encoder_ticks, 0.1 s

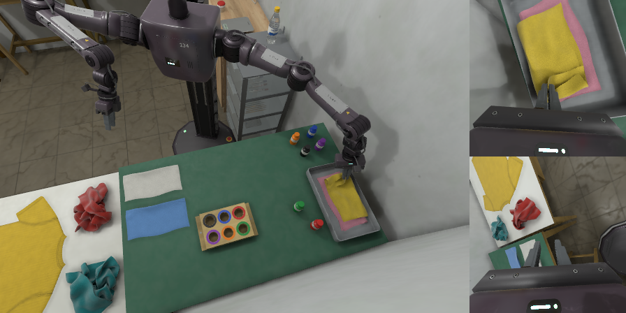R joints 140 60 -132 140 -71 -13 -111, 433 -244 161, 49 -9 -87, -87 -11 -48, 28. L joints 84 75 -95 28 -61 10 -132, 420 809 54, 27 25 -93, 3 -97 -25, 3. Torso joints 736. Base. Camera 911 362 996, -46 -6 -89, -18 98 3
3642,2727,548,3638,1237,1905,781,28,3004,2897,964,2372,1350,2157,545,3,736,0,0,2048

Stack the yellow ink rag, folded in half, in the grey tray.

3642,2728,548,3638,1237,1905,781,28,3011,2909,961,2382,1337,2148,537,0,736,0,0,2048
